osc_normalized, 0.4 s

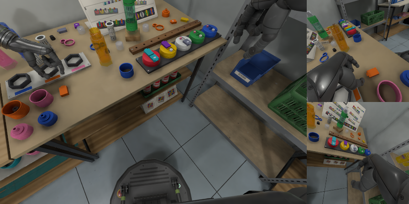R 398 -248 1049, 1 -1 -100, 100 1 1, 24, tips 15 20 124, 15 74 126, 6 43 74, -10 40 66, -21 39 59. L 538 332 859, -40 -16 -90, -36 93 -1, 22, tips 15 -21 124, 15 -73 125, 6 -43 74, -10 -40 66, -21 -39 59. Base. Camera 159 -8 1232, 50 -7 -86, -10 -99 2

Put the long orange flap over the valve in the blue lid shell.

[-0.002, 0.000, 0.001, 0.000, 0.000, 0.000, 0.51, 0.000, 0.000, 0.000, 0.000, 0.000, 0.000, 0.000, 0.000, 0.000, 0.000, 0.000, 0.000, 0.000, 0.000, 0.000, -0.001, 0.002, -0.010, 0.000, 0.000, 0.000, 0.53, 0.000, 0.000, 0.000, 0.000, 0.000, 0.000, 0.000, 0.000, 0.000, 0.000, 0.000, 0.000, 0.000, 0.000, 0.000, 0.000, 0.000, 0.000]
